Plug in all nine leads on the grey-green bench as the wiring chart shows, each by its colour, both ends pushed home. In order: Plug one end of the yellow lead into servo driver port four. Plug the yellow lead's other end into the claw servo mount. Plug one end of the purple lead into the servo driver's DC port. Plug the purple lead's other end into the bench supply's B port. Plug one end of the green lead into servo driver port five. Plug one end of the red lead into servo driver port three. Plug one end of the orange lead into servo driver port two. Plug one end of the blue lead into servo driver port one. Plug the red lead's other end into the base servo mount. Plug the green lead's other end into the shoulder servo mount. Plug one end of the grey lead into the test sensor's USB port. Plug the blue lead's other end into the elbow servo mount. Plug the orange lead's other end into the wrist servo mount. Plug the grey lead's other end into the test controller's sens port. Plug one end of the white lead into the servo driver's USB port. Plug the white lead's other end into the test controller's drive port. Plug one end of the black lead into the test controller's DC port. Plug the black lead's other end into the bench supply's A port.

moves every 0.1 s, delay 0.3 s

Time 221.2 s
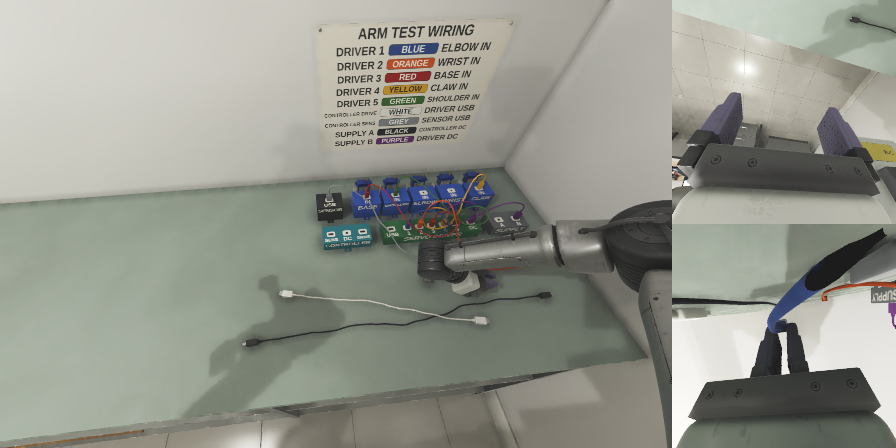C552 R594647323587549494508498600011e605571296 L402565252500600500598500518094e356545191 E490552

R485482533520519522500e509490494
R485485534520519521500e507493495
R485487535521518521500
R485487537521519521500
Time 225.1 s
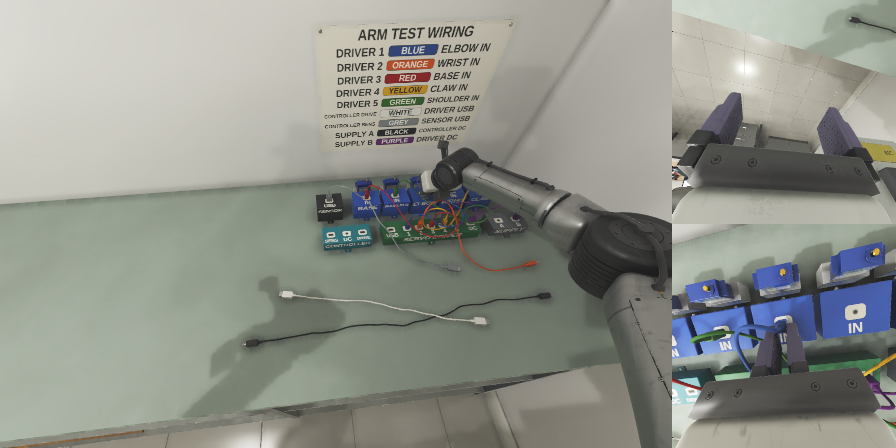C552 R567641393495588547599500511011e599579298 L402565252500600500598500518094e356545191 E490552

R500512498
hold
hold
hold
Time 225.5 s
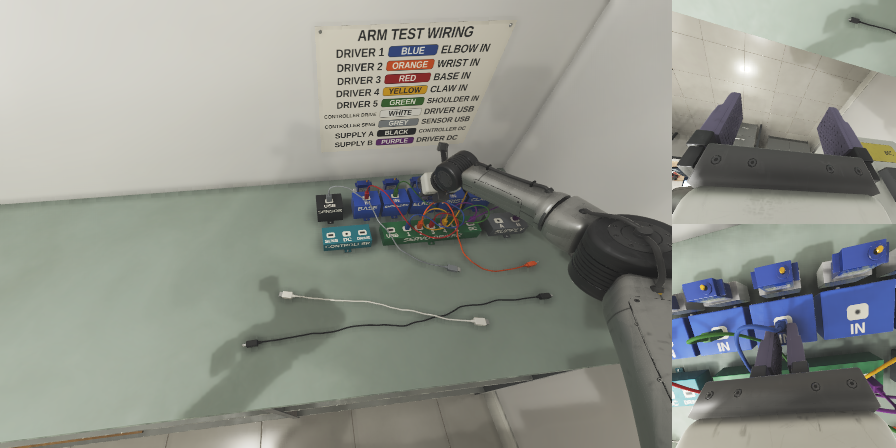C552 R567642393494588548599500511011e600580298 L402565253500600500598500518094e356545190 E490552

R501504497
R501501497498500499511
hold
hold
R500501497499500500500
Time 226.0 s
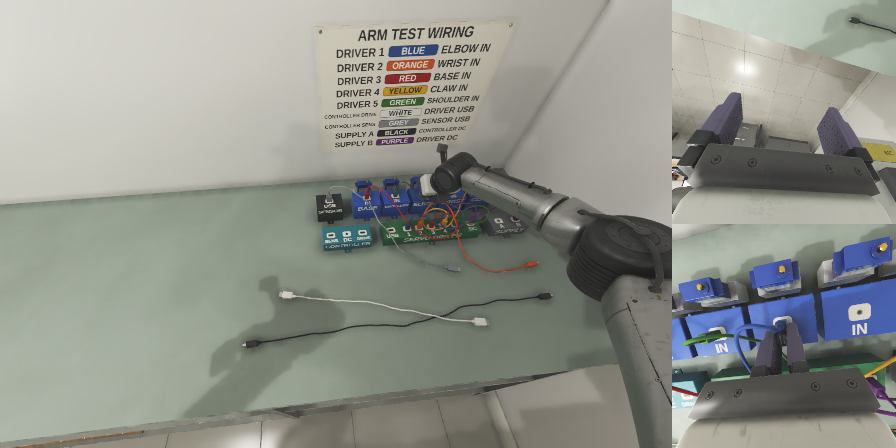C552 R567643393495588548599500511011e600580298 L402565253500600500598500518094e356545190 E490552

hold
hold
R500498500
R501493497
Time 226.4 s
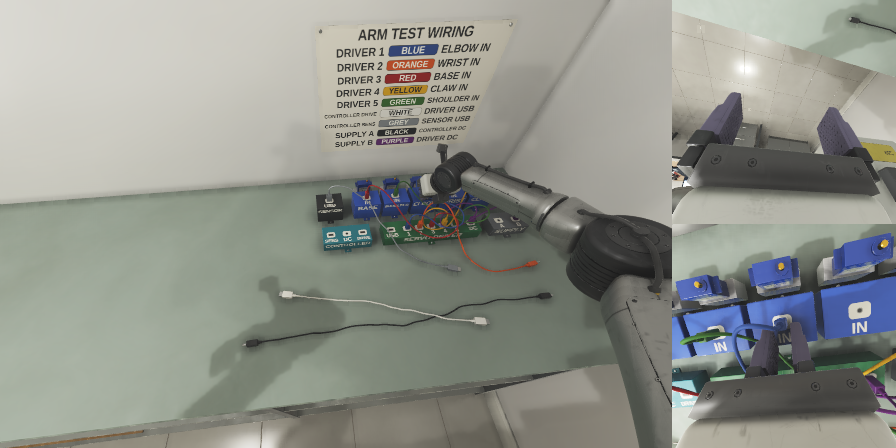C552 R567643392495588547599500511022e599580298 L402565252500600500598500518094e356545191 E490552

R502486492
R507477483498498497500e519481493
R511473475496494494500e524475490
R517477471491488487500e521476489
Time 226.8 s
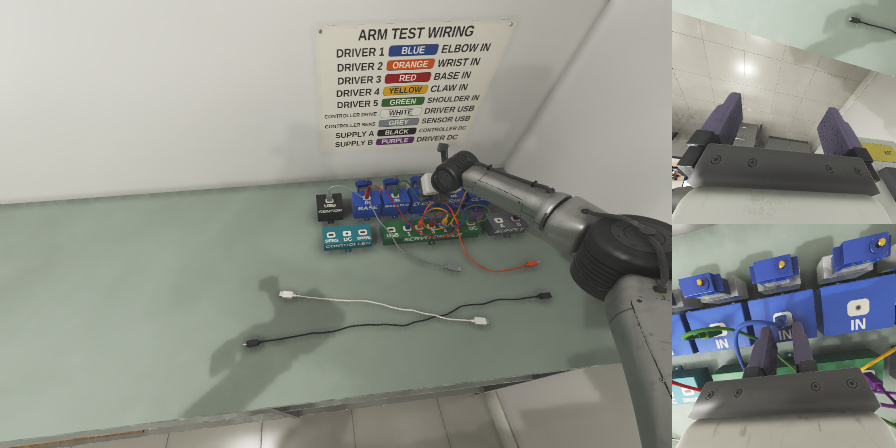C552 R567642391495588547599500511022e600580298 L402565252500600500598500518094e356545191 E490552

R522487469487483481500
R523494470485480478500
R525498472484479478500
R526499473484479477500
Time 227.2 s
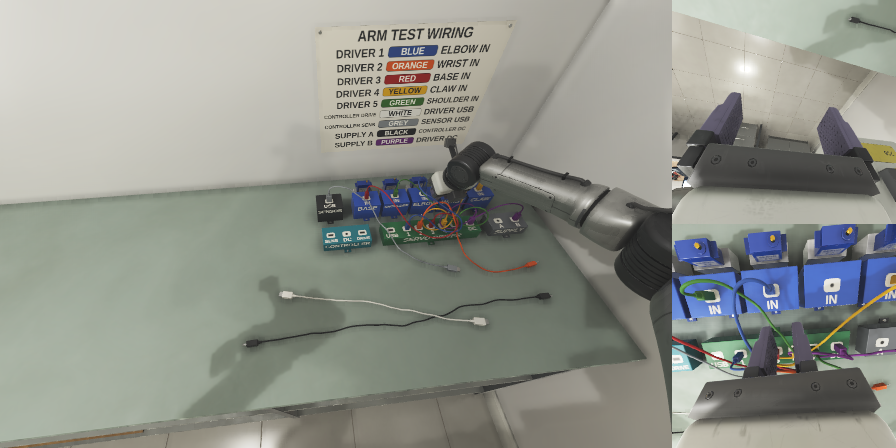C552 R574632380504593537595485526022e610570293 L402566252500600500598500518094e356546191 E490552

R527501474484479477500
R526502474484479477500
R527503475484479477500e502490498
R527502475484479477500e502492499
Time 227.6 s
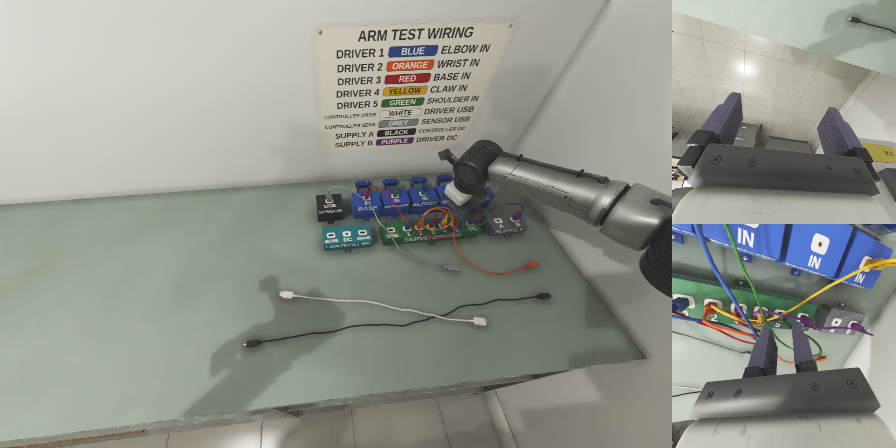C552 R583632370523595523578468553022e612567291 L402566252500600500598500518094e356546191 E490552

R527502476484479477500e503494498
R527503476484479477500e505495496
R526504477484479477500e508504495
R526503478485480477500e511508493
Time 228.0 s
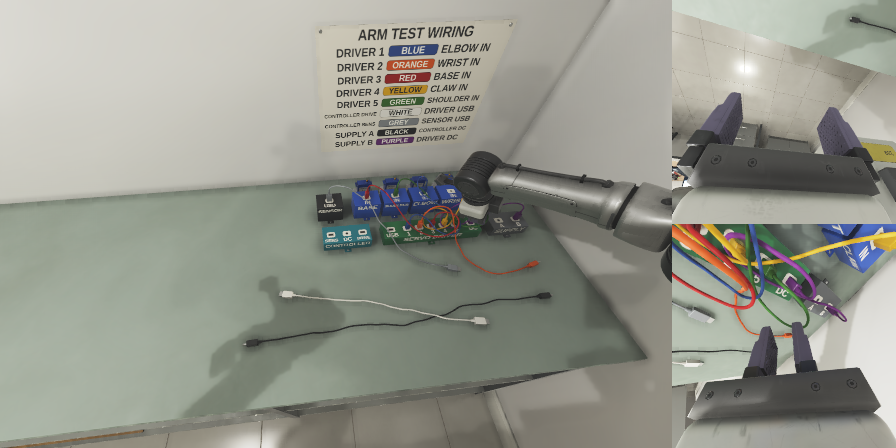C552 R594632360547587513547463580022e614563290 L402565252500600500598500518094e356546191 E490552

R527504478485480477500e513509491
R526505480485480477500e512508491
R527506480485480478500e513508490
R527508481487482481500e516510487
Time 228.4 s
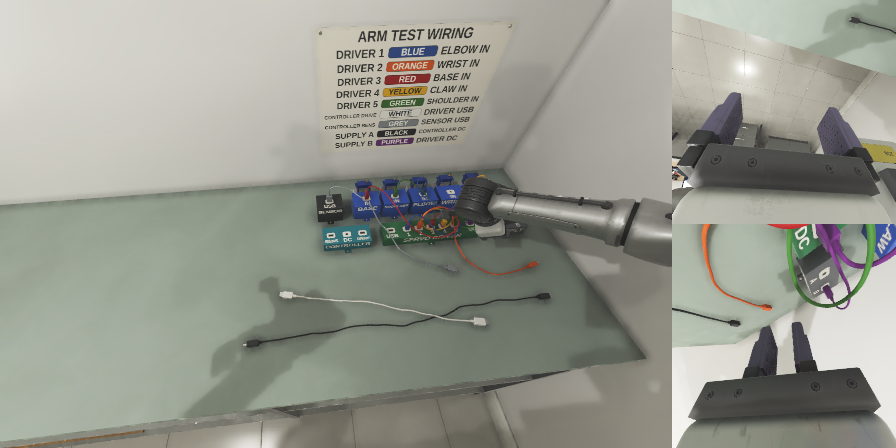C552 R605634350570571513509473596022e618564288 L402566252500600500598500518094e356546191 E490552

R529512481489486484500e519514484
R527516485493491490500e517517484 Le500500500
R523519490
R515516497500499499500
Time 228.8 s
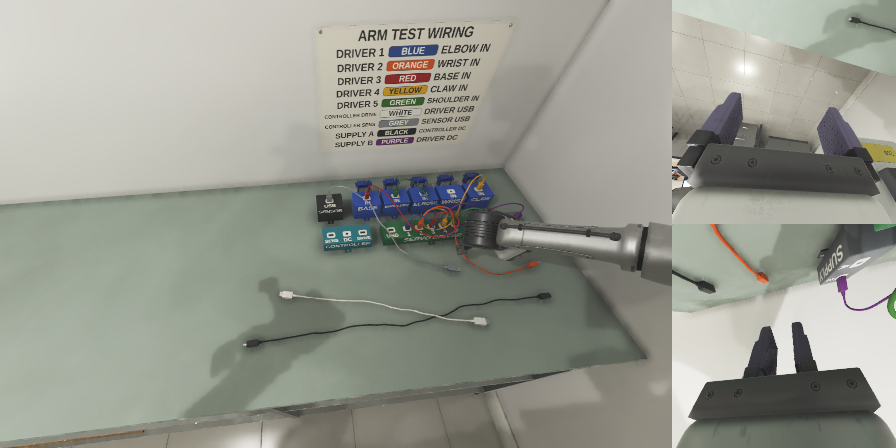C552 R617637341584550523476497597022e626569281 L402565252500600500598500518094e356546191 E490552

R509511500e502508498
R503506501e502509498 Le500499499
R502503500e503508496
hold
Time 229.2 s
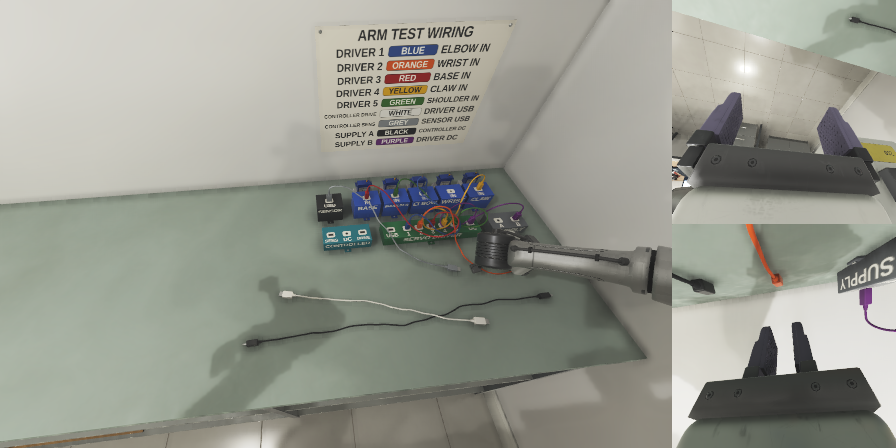C552 R624643339585547525472500596022e629573278 L402565252500600500598500518094e356545191 E490552

hold
hold
hold
R505500501
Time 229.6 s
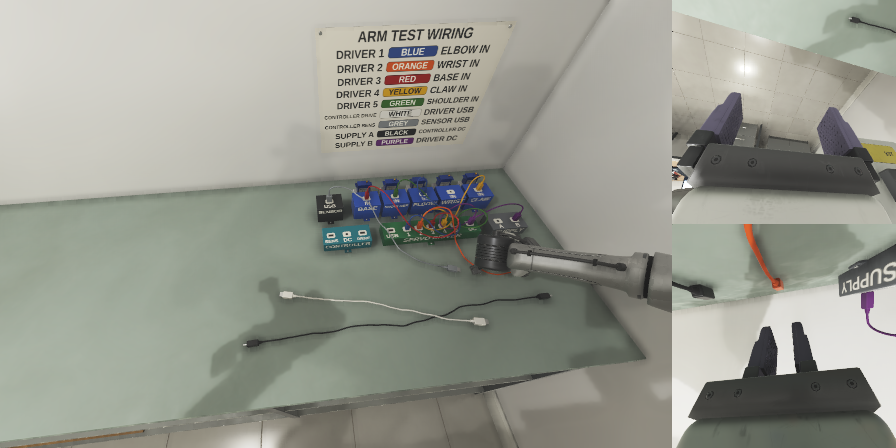C552 R625645339585547525472500596022e630576277 L402566252500600500598500518094e356546190 E490552

R511501503500499500500
R520504505500496500500
R525509506500494500500
R522516505500495500500e507512491
R515522503500497500500
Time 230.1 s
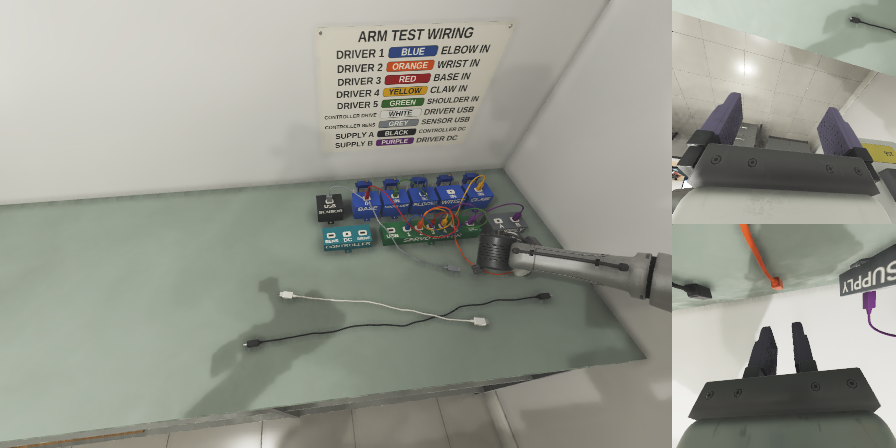C552 R627645340585547525472500596022e630576276 L402566252500600500598500518094e356546190 E490552

R506523501500498500500
R501519501
R498514500
R499509500
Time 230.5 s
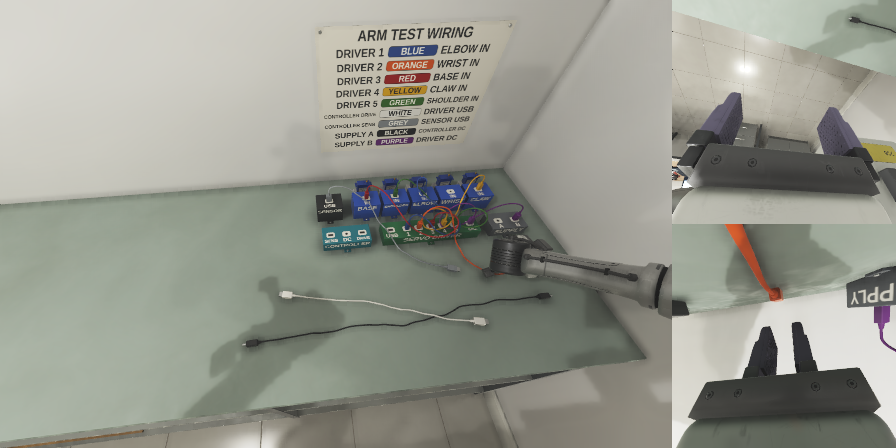C552 R636650342583547530466500594022e633579273 L402566252500600500598500518094e356545190 E490552

hold
R500502500
hold
R500501500500500500478
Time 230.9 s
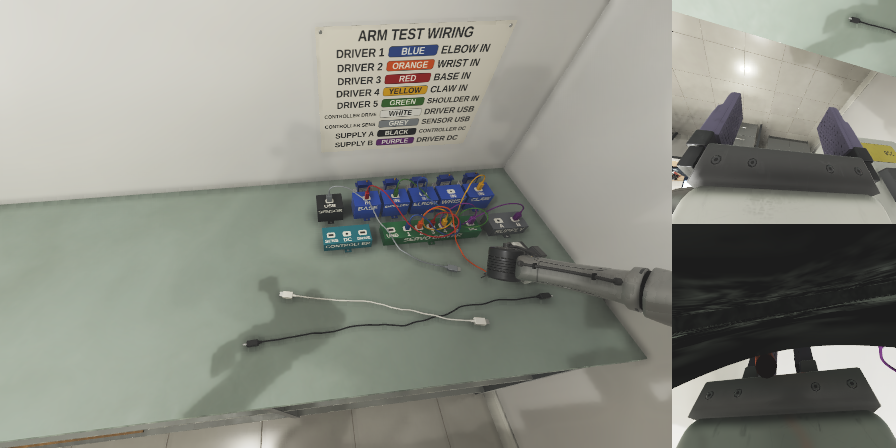C552 R636657342583547531465500594022e631582275 L402566252500600500598500518094e356545190 E490552

R500500500
hold
hold
hold
hold
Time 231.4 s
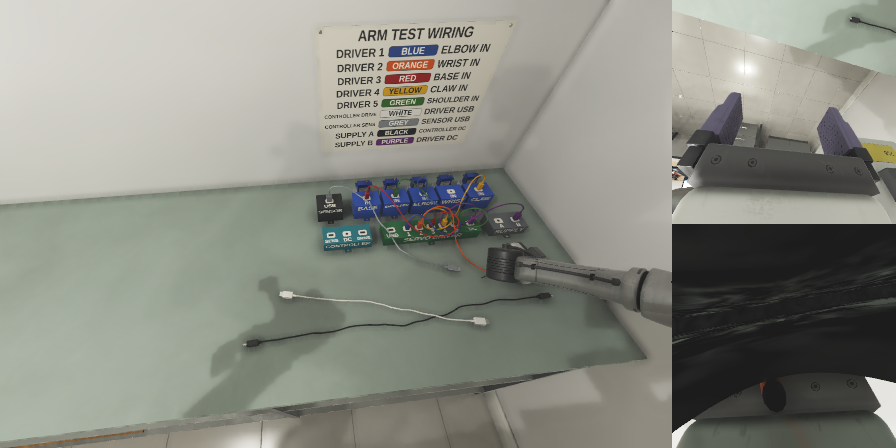C552 R636657342583547531465500594022e631582275 L402566252500600500598500518094e356545190 E490552

hold
hold
hold
hold
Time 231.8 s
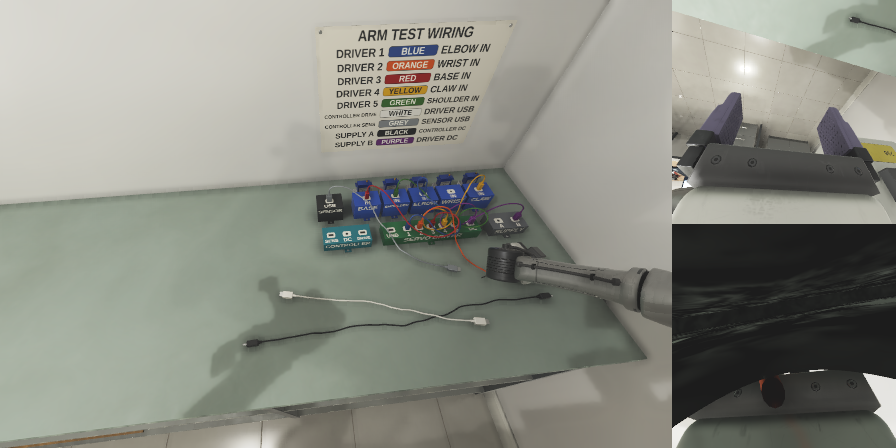C552 R636657342583547531465500594011e631582275 L402566252500600500598500518094e356545190 E490552

R500492500
R499483500
R496470504502503503500
R493462508504506507500
R488463513508512513500
R484471516512518519500
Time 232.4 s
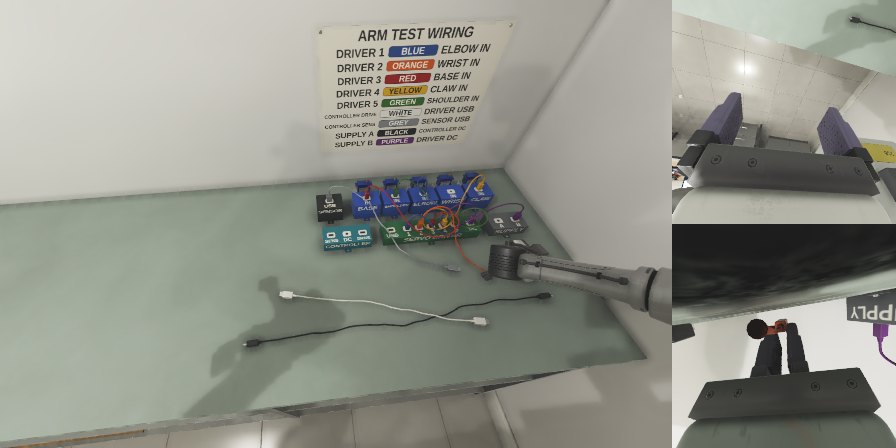C552 R635653342583547531465500594011e632581274 L402566252500600500598500518094e356545190 E490552

R480479519514521522500
R479483520514522523500e490493512
R478486521514522523500
R478486522515521523500
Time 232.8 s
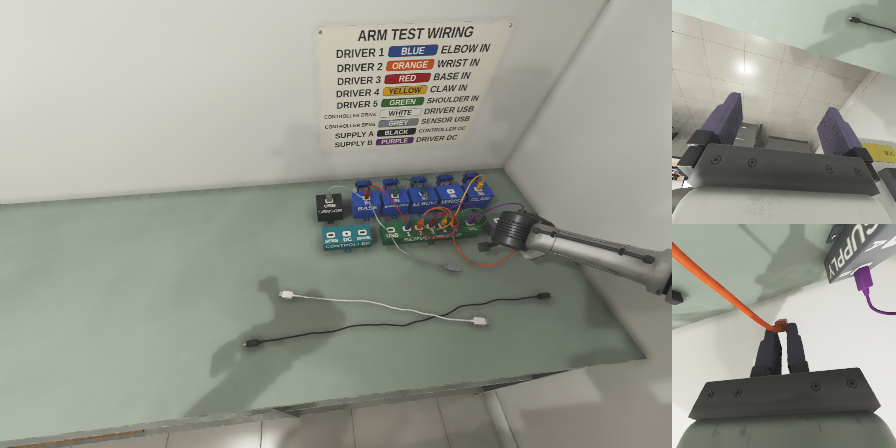C552 R630639347576561522486482597011e633576273 L402566252500600500598500518094e356545190 E490552

R477488523515521523500
R477489523514521523500
R476489524514521524500
R476490525515521523500
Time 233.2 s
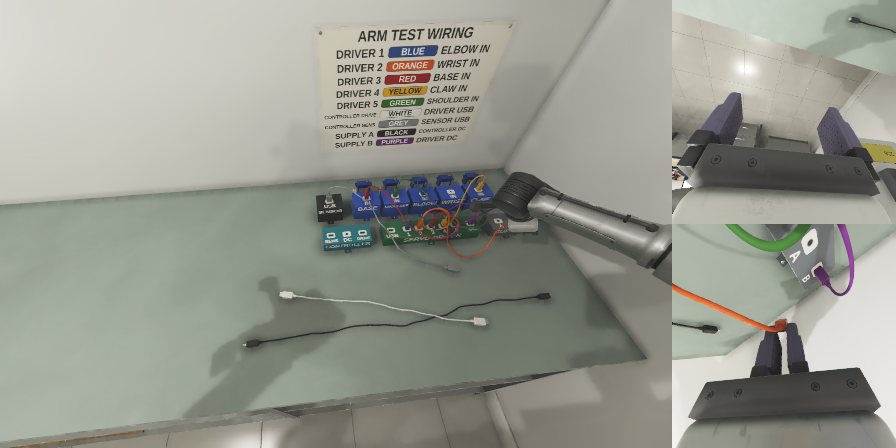C552 R621633356559579516525464590011e629574278 L402566252500600500598500518094e356545190 E490552

R476491525515521523500
R475492526514521523500
R476491527514521523500
R476492528515521523500e492501507
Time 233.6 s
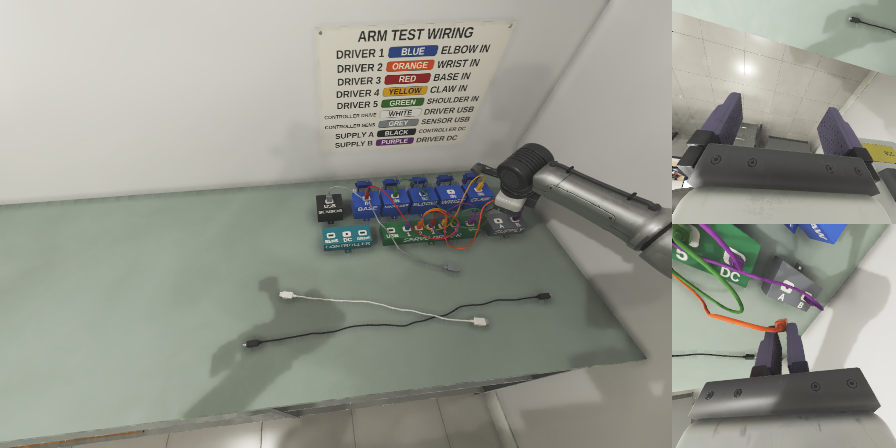C552 R611629366535592519562462569011e625575282 L402566252500600500598500518094e356545190 E490552

R477494528515521523500
R477496528514521522500
R477502531513519520500
R478508533511515517500
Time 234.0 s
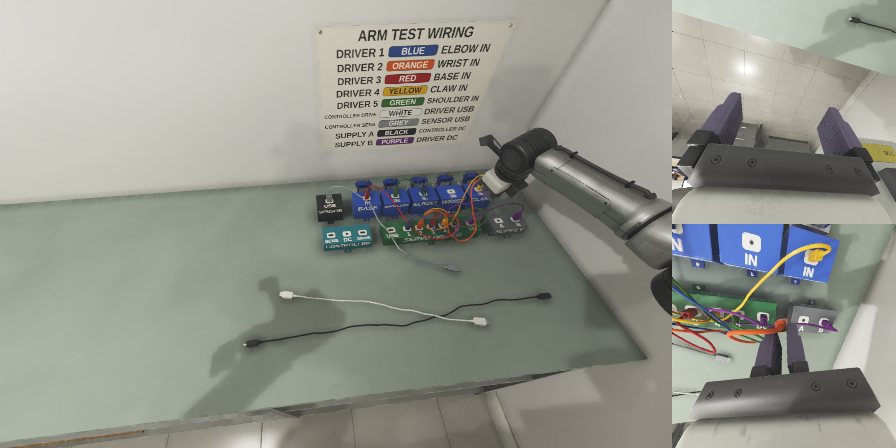C552 R601625377511594531589477538011e621575285 L402565252500600500598500518094e356545190 E490552

R482516529507509510500
R488520522503504504500
R495519514
R499513508
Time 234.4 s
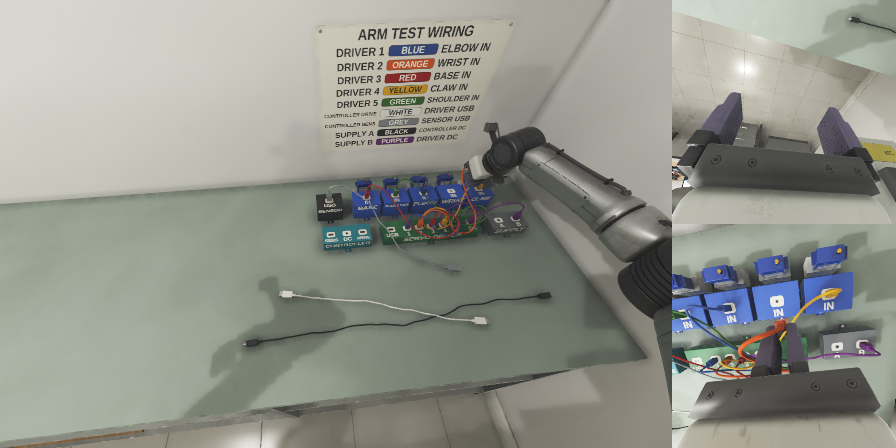C552 R592626390495589545599499513011e615579289 L402565252500600500598500518094e356545190 E490552

R500507503
R500503501
hold
hold
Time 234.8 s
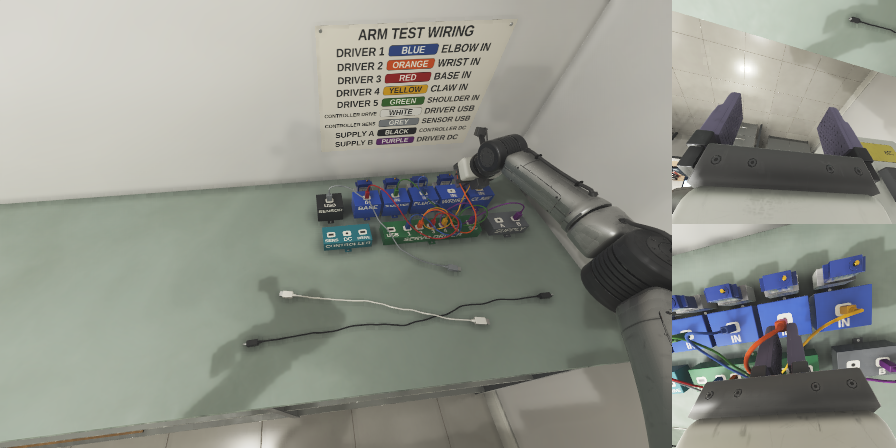C552 R590633395495589546599500511011e607584294 L402565252500600500598500518094e356545190 E490552

hold
R500504500
R500509500
R500512500
R500512500501500500500
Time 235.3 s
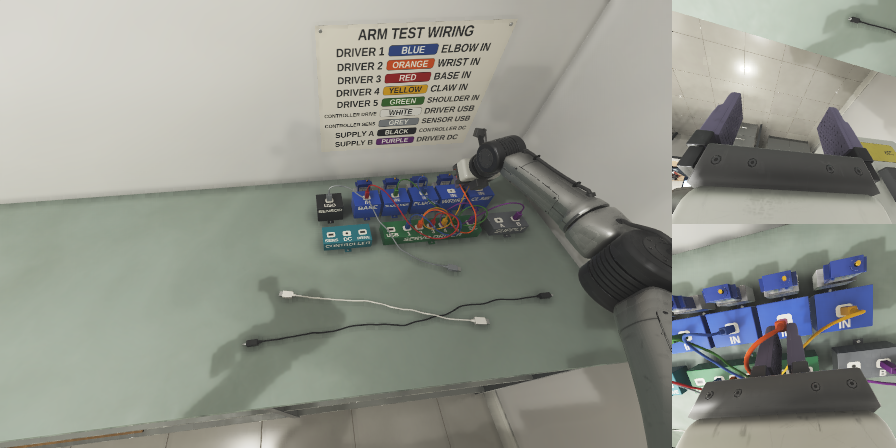C552 R589633395495589546599500511011e606584294 L402565252500600500598500518094e356545190 E490552

R500510500
R501508500
R500507500
R500508500
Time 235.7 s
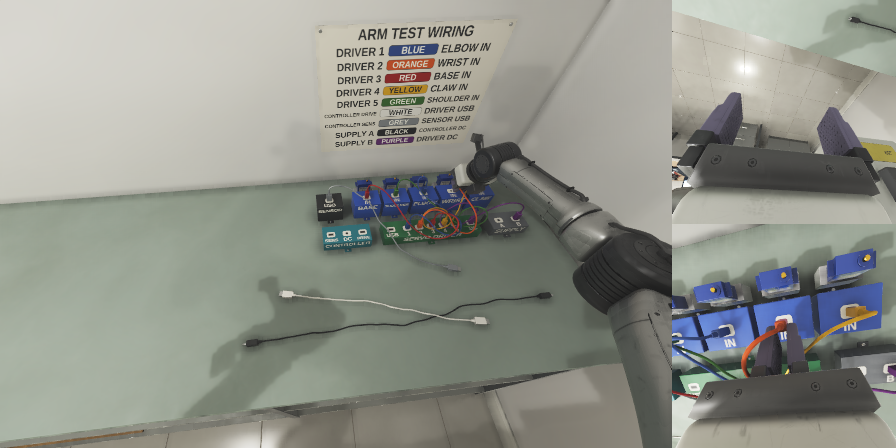C552 R589638395495588547599500511011e606586294 L402565252500600500598500518094e356545190 E490552

hold
R501505499
hold
hold
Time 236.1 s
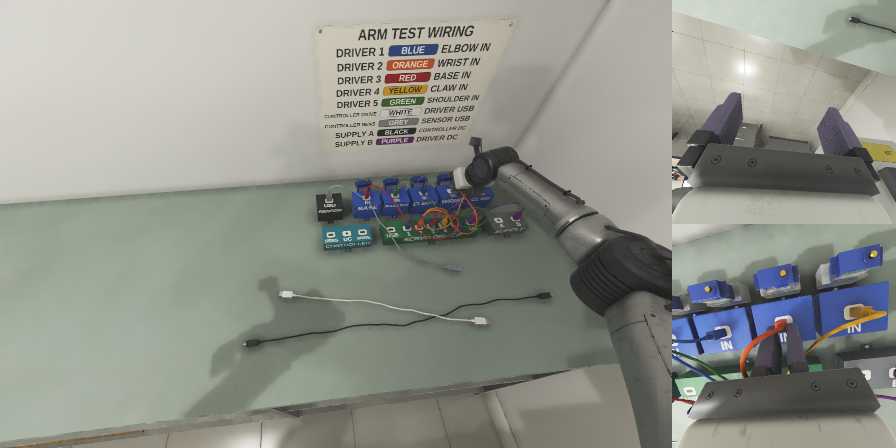C552 R589640395495588547599500511011e606587294 L402565252500600500598500518094e356545190 E490552

R501506499
R501507499
R501508499
hold
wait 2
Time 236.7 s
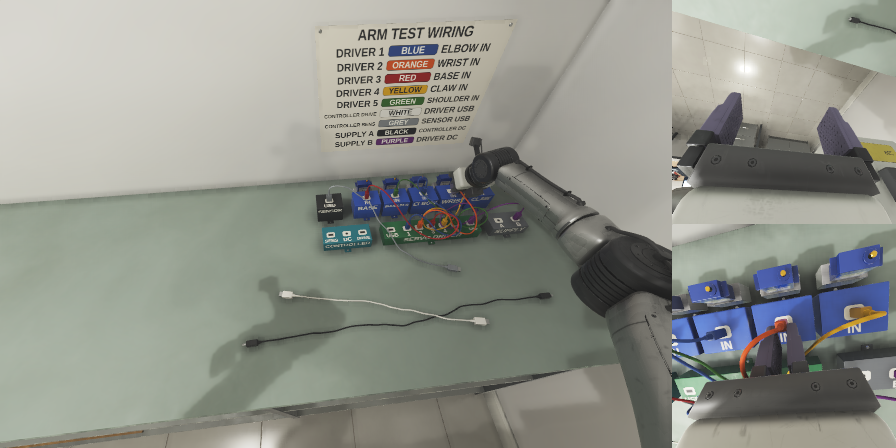C552 R589640395495588548599500511011e606587294 L402565252500600500598500518094e356545190 E490552

hold
R501501499
R501496499
R501494498
R500495498
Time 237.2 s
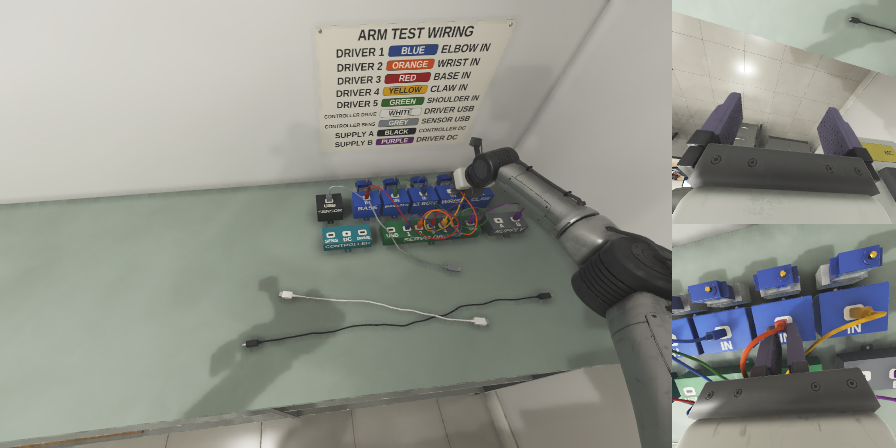C552 R589640395495588548599500511011e606587293 L402565252500600500598500518094e356545190 E490552

R500500498
R499504499
R500506499
R500507500e498499501
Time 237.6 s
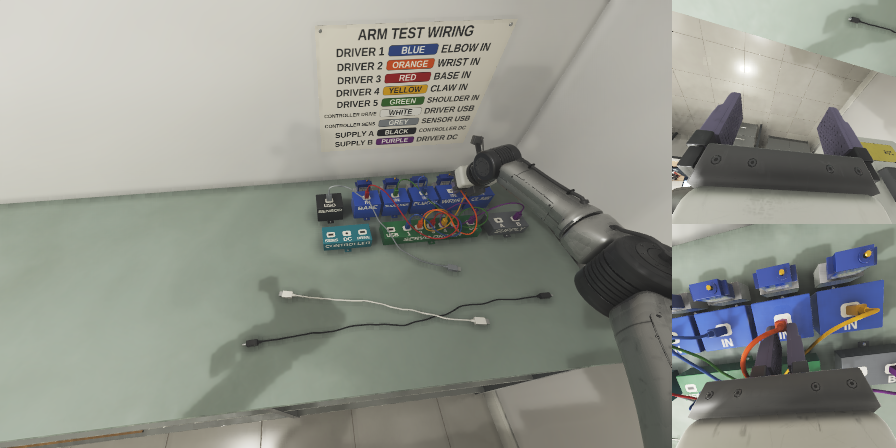C552 R590639395495588547599500511011e606587293 L402565252500600500598500518094e356545190 E490552

hold
hold
hold
hold
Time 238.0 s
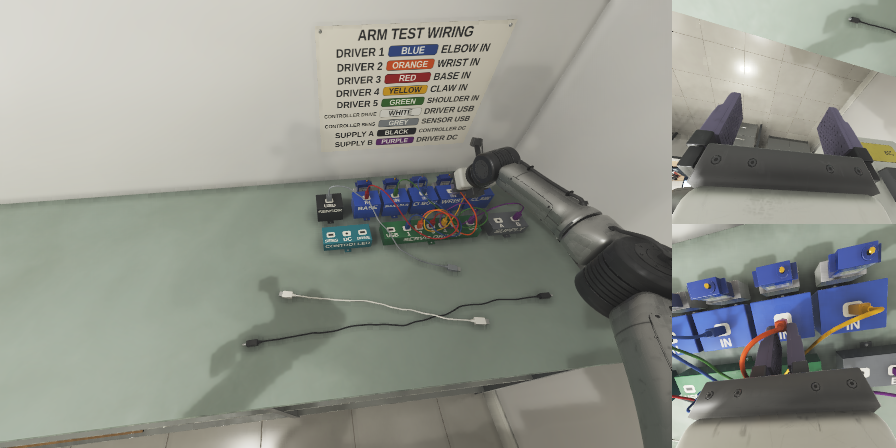C552 R589640395495588547599500511011e607587293 L402565252500600500598500518094e356545190 E490552

R500501500499500500500
R500497500
R499495502
R499496505
R500500505
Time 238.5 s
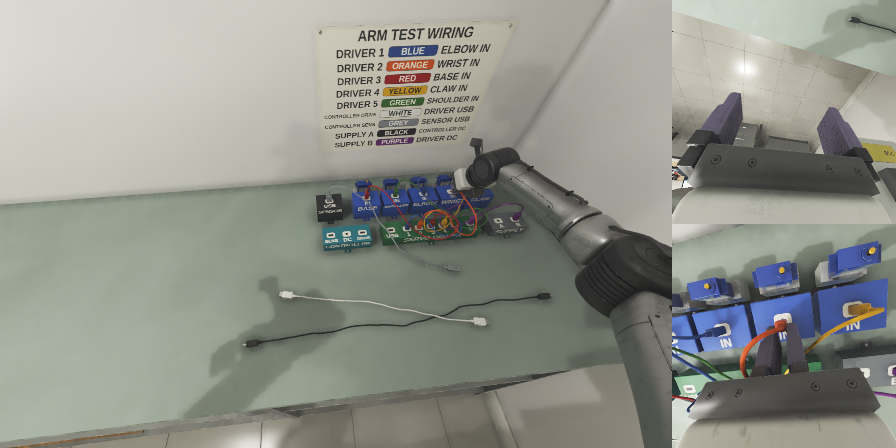C552 R590640395495588547599500511011e607587293 L402566252500600500598500518094e356545190 E490552

R500504502
R500506500
R500507499
R500505500
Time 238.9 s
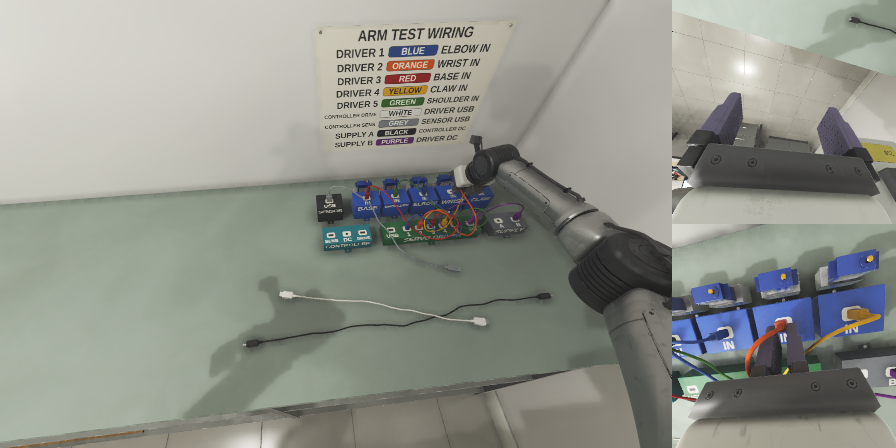C552 R589639396495588546599500511011e605586294 L402565252500600500598500518094e356545190 E490552

hold
hold
R500500500
R500496500
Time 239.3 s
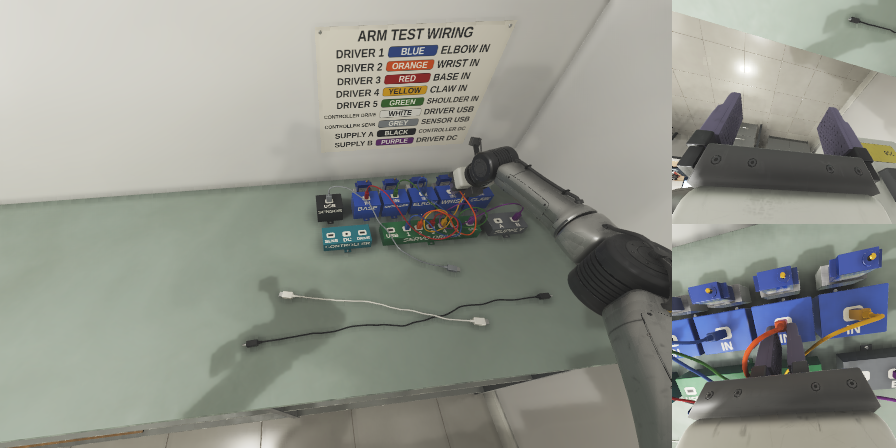C552 R589640396494588547599500511011e605587294 L402566252500600500598500518094e356545190 E490552

R501495499
R502496498
R502500498
R501504499
R500507500
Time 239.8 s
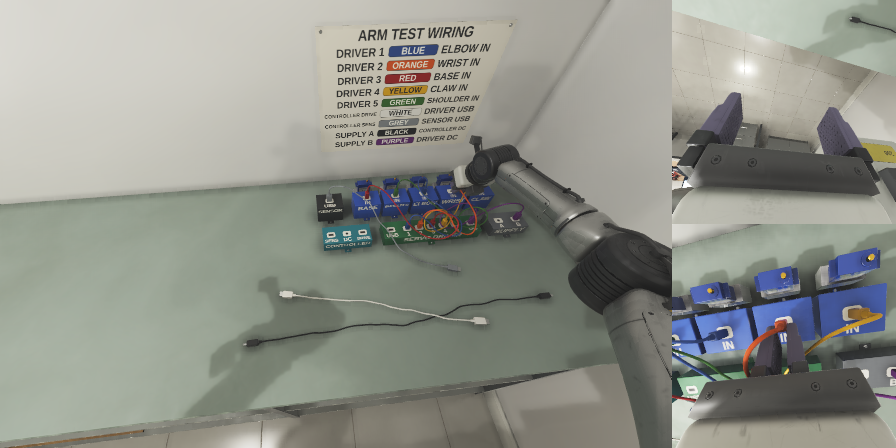C552 R589639396495588547599500511011e605586294 L402566252500600500598500518094e356545190 E490552

R500507500
hold
hold
hold
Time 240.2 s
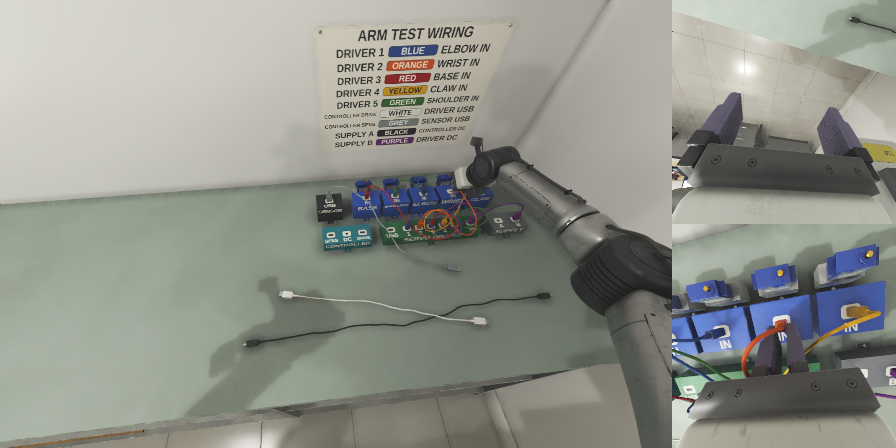C552 R590640395495588547599500511011e605587294 L402566252500600500598500518094e356545190 E490552

R500500500
R500496500
R498495499
R497497500
R498501500
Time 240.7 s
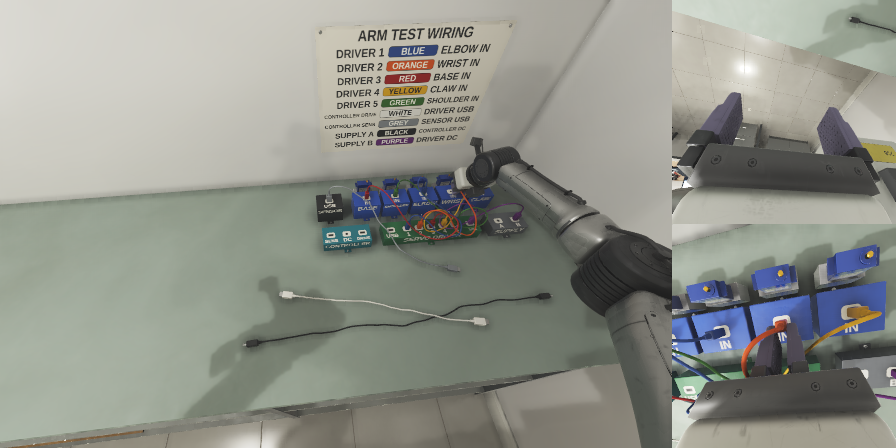C552 R590640395495588547599500511011e606587294 L402566252500600500598500518094e356545190 E490552

R499504500
R499506499
R500507500
R500505500
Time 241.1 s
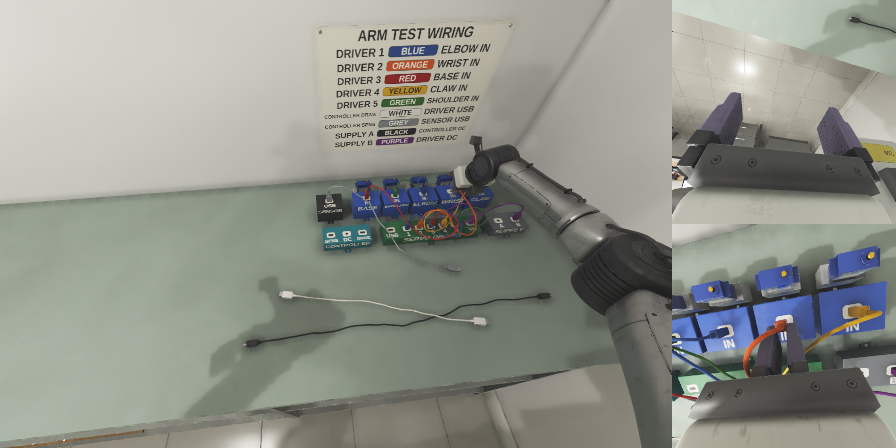C552 R589639395495588547599500511011e605587294 L402566252500600500598500518094e356545190 E490552

hold
hold
R499505498
R499509497
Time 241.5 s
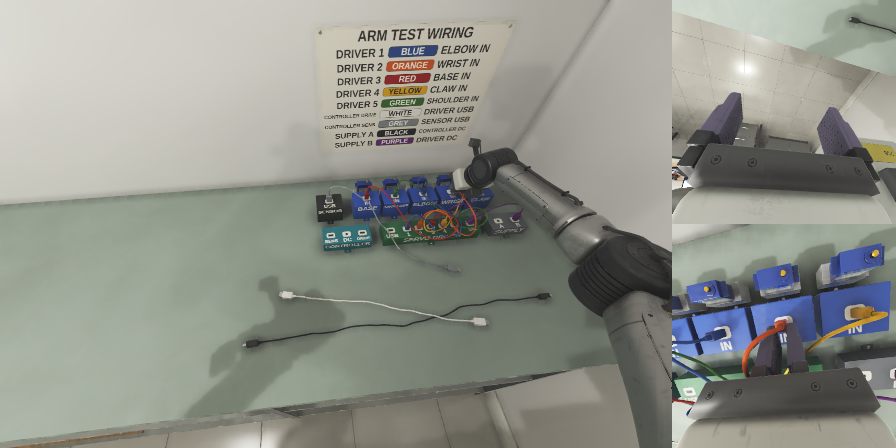C552 R589641395495588547599500511011e605588294 L402566252500600500598500518094e356545190 E490552

R499510497
R499510497
R499510497
R499511497
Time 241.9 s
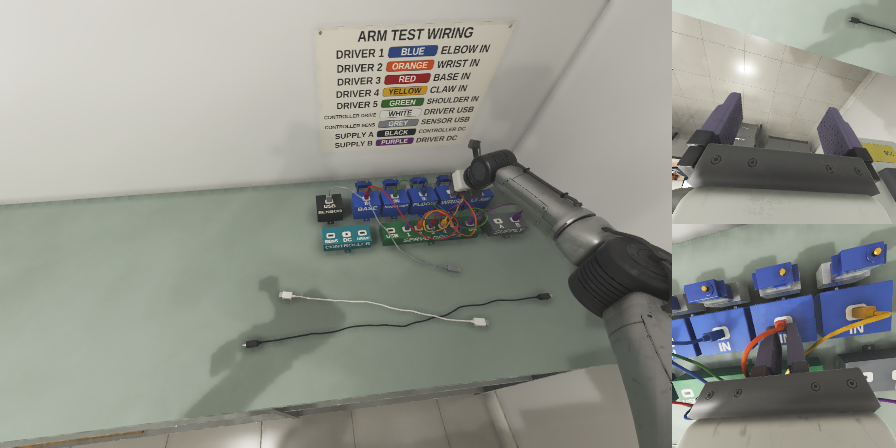C552 R589642395495588548599500511011e605588294 L402566253500600500598500518094e356545190 E490552

R499511497
hold
hold
hold
